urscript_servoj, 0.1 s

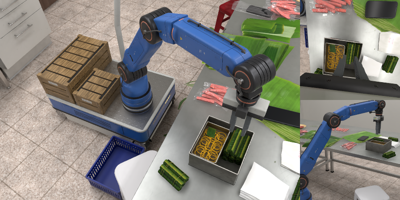R joints 30 30 54 0 97 -117, 965 -473 151, 0 0 -100, 100 -5 0, 29. Camera 996 -1079 976, -35 56 -76, 89 45 -8
servoj([0.5253, 0.5149, 0.9378, 0.0031, 1.6843, -2.0409])
rq_move(197)

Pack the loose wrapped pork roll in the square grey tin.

servoj([0.5258, 0.5414, 0.8157, 0.0035, 1.7812, -2.0410])
rq_move(117)
